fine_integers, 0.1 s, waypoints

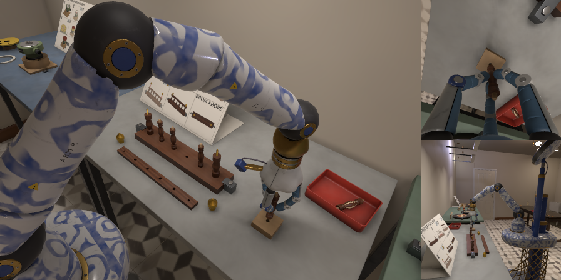R 525 -191 88, 0 -1 -100, 100 9 0, 13, tips 0 -12 145, 14 6 147, -14 7 146. Base. Camera 128 -358 616, 55 54 -64, 72 -70 3
52540,-19081,8794,21120,23229,-77,1277,0,-1191,14495,1416,609,14655,-1443,653,14639,0,0,0

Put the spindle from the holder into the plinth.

52539,-19087,8706,21191,23149,-151,117,0,-612,14217,-192,196,13767,128,184,13837,1,-34,0
